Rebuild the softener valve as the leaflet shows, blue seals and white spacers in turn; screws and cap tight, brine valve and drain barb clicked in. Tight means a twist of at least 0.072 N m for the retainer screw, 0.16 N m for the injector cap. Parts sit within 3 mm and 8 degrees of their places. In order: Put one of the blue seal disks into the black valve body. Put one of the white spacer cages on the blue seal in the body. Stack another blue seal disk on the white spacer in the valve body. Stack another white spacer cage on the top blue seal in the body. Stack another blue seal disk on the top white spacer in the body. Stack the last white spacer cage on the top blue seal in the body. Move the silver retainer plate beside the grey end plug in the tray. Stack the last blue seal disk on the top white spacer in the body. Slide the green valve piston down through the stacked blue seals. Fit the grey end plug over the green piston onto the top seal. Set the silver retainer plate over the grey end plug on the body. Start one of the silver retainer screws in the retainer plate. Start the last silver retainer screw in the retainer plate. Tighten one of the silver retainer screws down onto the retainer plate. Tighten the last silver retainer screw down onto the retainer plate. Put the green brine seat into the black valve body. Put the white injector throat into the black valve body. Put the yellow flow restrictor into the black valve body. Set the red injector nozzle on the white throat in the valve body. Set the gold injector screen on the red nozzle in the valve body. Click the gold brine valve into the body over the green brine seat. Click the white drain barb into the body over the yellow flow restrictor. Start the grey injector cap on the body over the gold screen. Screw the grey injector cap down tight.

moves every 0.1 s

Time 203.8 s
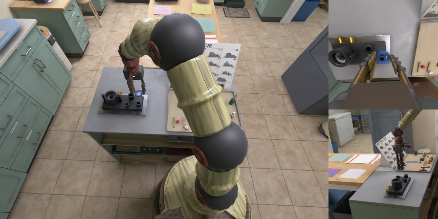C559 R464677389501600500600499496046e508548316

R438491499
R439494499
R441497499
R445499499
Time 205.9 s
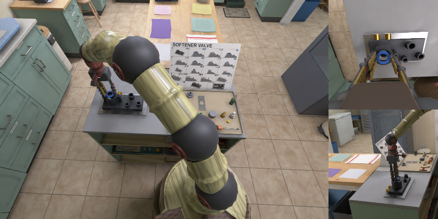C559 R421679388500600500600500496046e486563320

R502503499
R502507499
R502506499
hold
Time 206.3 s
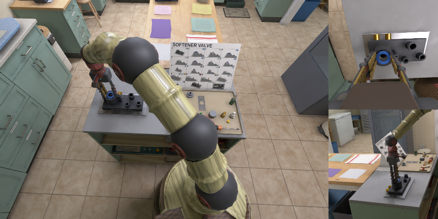C559 R422682388500600500600500496046e486564321

R501498499
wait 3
R502498499500500500510
R502498499500500500508
hold
hold
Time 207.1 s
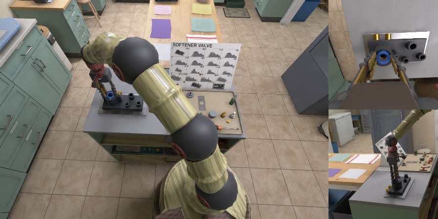C559 R422682388500600500600500496046e486563321

hold
hold
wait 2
R506490500
R513482500
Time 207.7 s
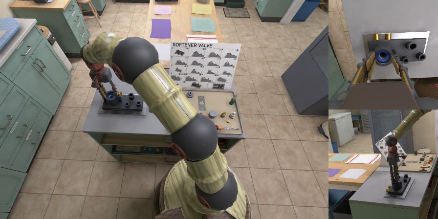C559 R422682388500600500600500496054e486563321

R531479500
R549482499
R562486499
R567488500
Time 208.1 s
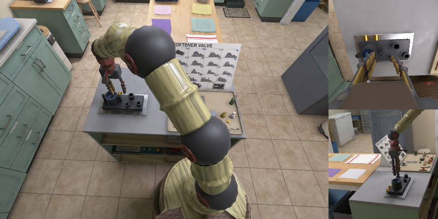C559 R439675388500600500600500496054e497554317

R568491500
R569493500
R569494500
R570495500
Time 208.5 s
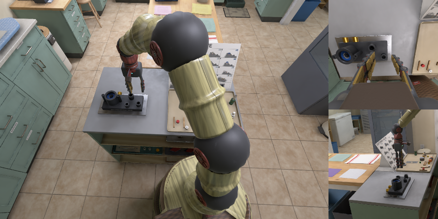C559 R462672389499600500600501496054e511546313

R569495500
R570495500
R570497499
R570497499500500499500
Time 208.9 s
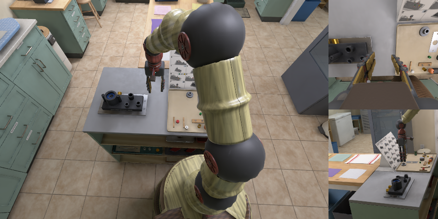C559 R489671389499600500600501496054e524541310

R569498500
R569498501
R570499500
R570499500
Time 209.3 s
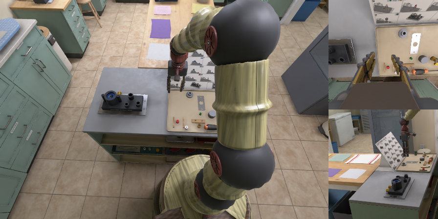C559 R516671389499600500600501496054e534538307

R570500500
R570500500
R570500500
R570501500
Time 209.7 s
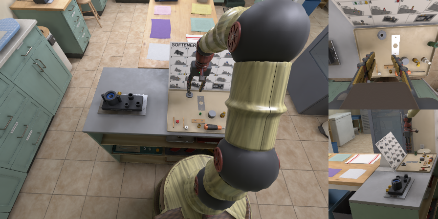C559 R544671389499600500600501496054e544538307

R569502501
R569502501
R569504500
R569504500
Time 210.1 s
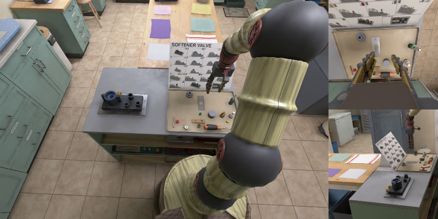C559 R574673390499600500600501496054e554540310

R567506499
R563507500
R554509499
R544510500
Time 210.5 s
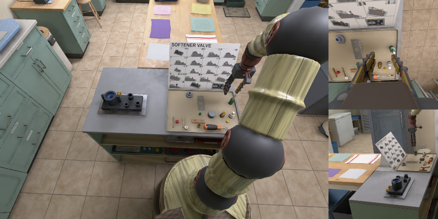C559 R597676390499600500600501496054e565545314

R530510500
R518510500
R508505499
hold
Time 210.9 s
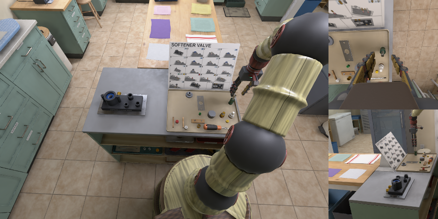C559 R608680390500600500600500496054e570548316

hold
hold
R499499499
hold
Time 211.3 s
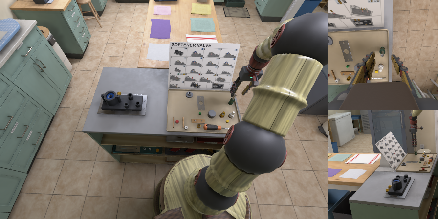C559 R608680390500600500600500496054e570548316

hold
R498498499
R497498498
hold
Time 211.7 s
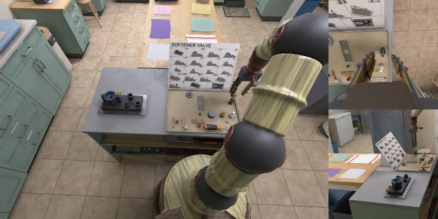C559 R608681390500600500600500496054e570548316

hold
hold
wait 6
Re502497504
hold
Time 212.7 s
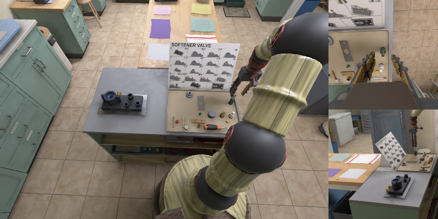C559 R608681390500600500600500496054e570548317

hold
hold
hold
R499506499500500500468
R499514500
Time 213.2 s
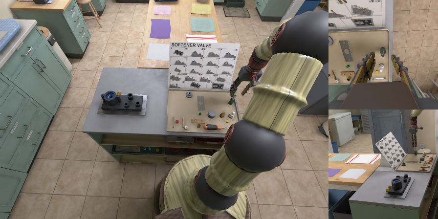C559 R608681390500600500600500496054e570548317

R499520500
R500518500
R500513498501500500500
R499508498
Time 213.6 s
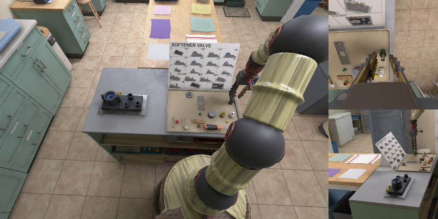C559 R608689390500600500600500496036e572551320

R499503498
hold
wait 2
R499498499500500500484
hold
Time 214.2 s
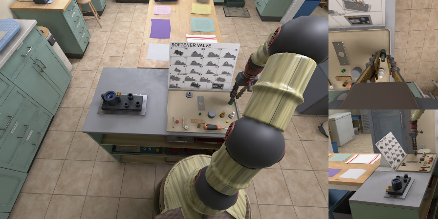C559 R608691390500600500600500496022e572552321

hold
hold
hold
hold
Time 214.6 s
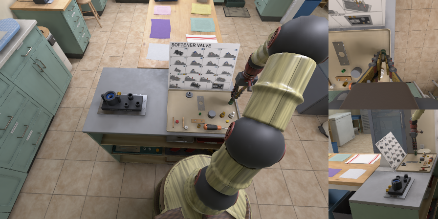C559 R608691390500600500600500496010e572552321

hold
hold
hold
R500498498500500500504
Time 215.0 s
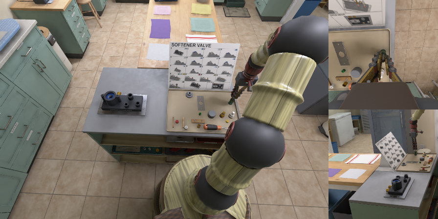C559 R608691390500600500600500496009e572552321

hold
hold
hold
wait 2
R497488499
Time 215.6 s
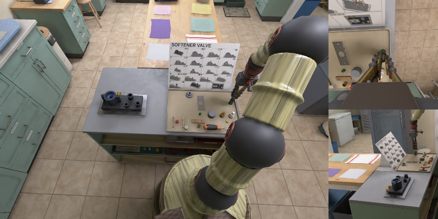C559 R608691390500600500600500496009e572552321

R493478499
R479469499
R463469498
R449470499
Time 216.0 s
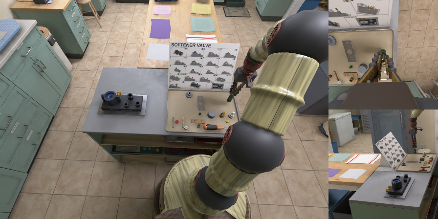C559 R600681390500600500600500496009e566546316

R441474499
R437479499
R436481499
R436483498
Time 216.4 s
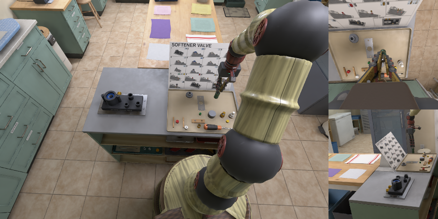C559 R576673390501600500600499496009e554540310

R435485498
R435487498
R435487499
R434488498
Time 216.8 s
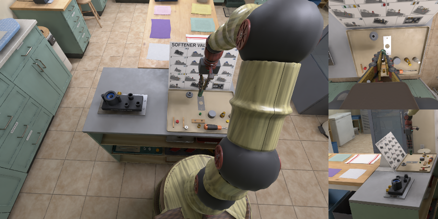C559 R551668390501600500600499496009e544537306

R434489498
R434490498
R434490499
R434491499
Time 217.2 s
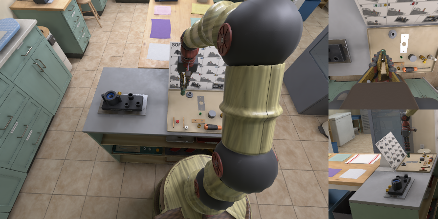C559 R524664389501600500600499496009e536536304

R434492499
R435493498
R435493499
R435493499
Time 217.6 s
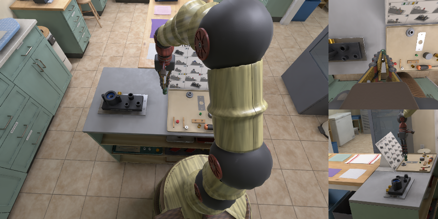C559 R502662389501600500600499496009e527537305

R434494499
R434495499
R435496499
R435496500
